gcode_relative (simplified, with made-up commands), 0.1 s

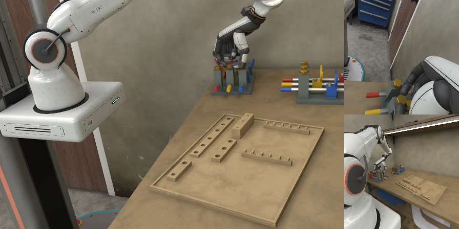R 501 409 96, -9 -20 -98, -89 46 -1, 8, tips 25 44 155, 25 86 157, 9 62 105, -14 57 93, -30 55 84. Base. Camera 798 -848 541, -36 83 -42, 93 34 -13

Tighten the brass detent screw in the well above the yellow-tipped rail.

G91 G1 X0.0 Y0.0 Z0.0 A0.0 B0.2 C-0.4 S9.0
M100 (index) 0.1 -1.2 0.1
